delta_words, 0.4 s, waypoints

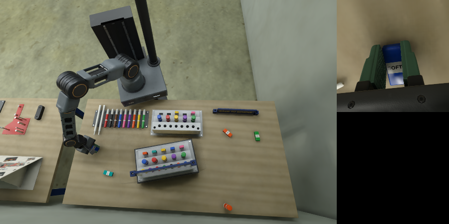R -528 1053 191, 32 94 -13, -39 0 -92, 23. Base. Camera 1934, -6 92 38, 100 6 0

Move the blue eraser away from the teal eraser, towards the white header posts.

R up 1 tipaway 0 open 16 B500500500
